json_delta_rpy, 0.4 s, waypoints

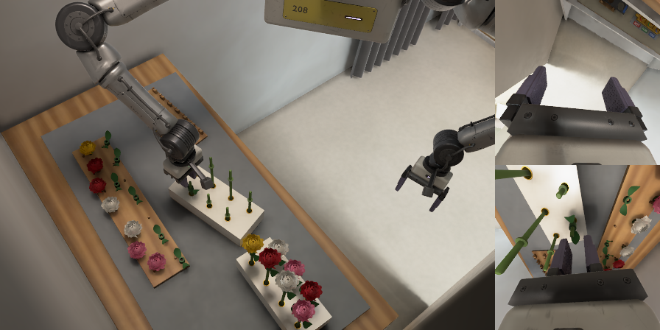R 370 -289 1001, 0 0 -100, 90 -44 0, 23. L 253 337 956, 31 -14 -94, -42 -91 0, 94. Base. Camera 1001 1 2131, -53 -10 -84, -22 98 2

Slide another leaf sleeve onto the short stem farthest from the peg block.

{"right": {"position": {"x": 119.6, "y": -46.5, "z": -105.2}, "rotation": {"roll": 0.2, "pitch": 0.2, "yaw": -16.1}}, "left": {"position": {"x": 0.2, "y": 0.4, "z": 0.1}}, "base": {"forward": -0.1, "left": 0.0, "turn_left": 0.0}}
